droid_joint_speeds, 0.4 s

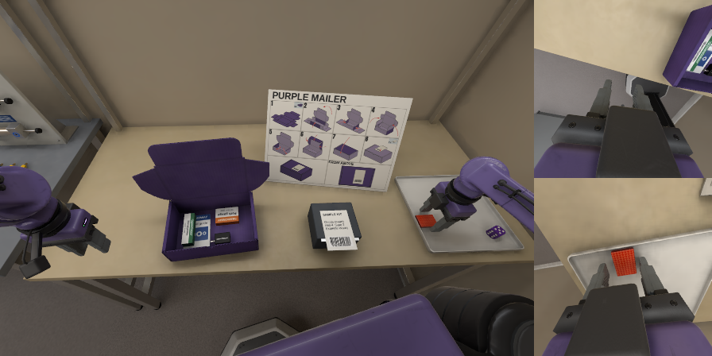R joints 109 116 61 107 -72 -97 -53, 299 -581 33, 0 0 -100, 97 -24 0, 56. L joints 159 8 -7 123 3 -40 -1, 417 303 143, 1 -1 -100, -14 -99 0, 40. Torso joints 735. Base. Head -16 52. Camera 122 -21 644, 59 -17 -79, -27 -96 0

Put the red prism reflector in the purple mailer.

[0.02, -0.02, -0.08, -0.03, -0.05, 0.07, -0.03, 0.41, 0.00, 0.00, 0.00, 0.00, 0.00, 0.00, 0.00, 0.57, 0.000, 0.000, 0.000, 0.000, 0.00, 0.00]
